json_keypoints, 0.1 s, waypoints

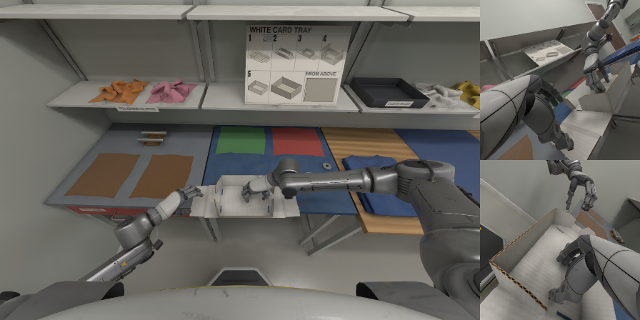R 470 -73 18, 1 0 -100, 0 100 0, 60, tips 12 12 134, 25 89 135, 6 89 135, -11 89 132. L 425 190 81, 43 -44 -79, -62 49 -62, 72, tips 10 1 134, 25 -87 135, 7 -87 135, -11 -87 131. Base. Head 0 50. Camera 127 1 709, 64 0 -77, 0 -100 0
{"right": {"points": [469.3, -73.3, 138.4, 469.8, -113.0, 18.3, 470.0, -32.6, 18.6], "thumb": [12.3, 12.3, 134.1], "index": [25.1, 88.9, 135.4], "middle": [6.5, 89.0, 135.3], "ring": [-11.3, 88.7, 131.6]}, "left": {"points": [373.0, 243.4, 175.5, 396.0, 212.5, 52.9, 453.1, 167.5, 109.6], "thumb": [10.0, 1.5, 134.5], "index": [24.6, -87.2, 135.2], "middle": [6.5, -86.8, 134.9], "ring": [-11.4, -86.6, 131.3]}, "base": [0.0, 0.0, 0.000], "head": [0.001, 0.873]}

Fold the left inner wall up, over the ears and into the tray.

{"right": {"points": [469.6, -75.1, 127.6, 468.9, -108.0, 7.7, 469.1, -43.0, 7.5], "thumb": [13.3, 19.3, 133.1], "index": [24.1, 88.9, 135.4], "middle": [6.5, 87.0, 136.3], "ring": [-11.3, 88.5, 131.5]}, "left": {"points": [366.9, 270.1, 163.1, 390.6, 230.5, 44.4, 434.0, 182.0, 100.1], "thumb": [11.3, -5.3, 133.9], "index": [24.6, -85.5, 135.2], "middle": [6.5, -86.4, 134.8]}, "base": [-0.1, 0.3, 0.001], "head": [0.018, 0.870]}
